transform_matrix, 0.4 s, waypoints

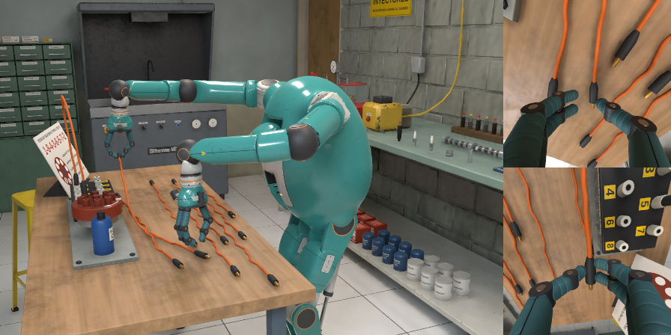R 616 -258 179, 4 -13 -99, 100 -6 5, 9, tips 0 -9 144, 12 17 145, -12 18 146. L 496 349 57, -1 12 -99, -90 -44 -5, 25, tips 0 22 145, 12 -21 147, -12 -21 147. Base. Camera 815 1664 595, -33 -91 -25, -94 35 -1
right matrix: 0.067 0.997 0.043 0.616 0.990 -0.061 -0.130 -0.258 -0.127 0.051 -0.991 0.179; gripper: 0.009; thumb: 0.000 -0.009 0.144; index: 0.012 0.017 0.145; middle: -0.012 0.018 0.146
left matrix: 0.441 -0.898 -0.008 0.496 -0.891 -0.438 0.121 0.349 -0.112 -0.046 -0.993 0.057; gripper: 0.025; thumb: 0.000 0.022 0.145; index: 0.012 -0.021 0.147; middle: -0.012 -0.021 0.147
base: 0.000 0.000 0.000

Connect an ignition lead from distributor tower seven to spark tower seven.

right matrix: 0.067 0.997 0.043 0.616 0.990 -0.061 -0.129 -0.258 -0.126 0.051 -0.991 0.178; gripper: 0.000; thumb: 0.000 0.009 0.135; index: 0.012 0.002 0.139; middle: -0.012 0.006 0.142
left matrix: 0.388 -0.922 0.004 0.546 -0.915 -0.385 0.124 0.357 -0.113 -0.052 -0.992 0.066; thumb: 0.000 0.021 0.145; middle: -0.012 -0.020 0.147
base: 0.001 0.000 0.000
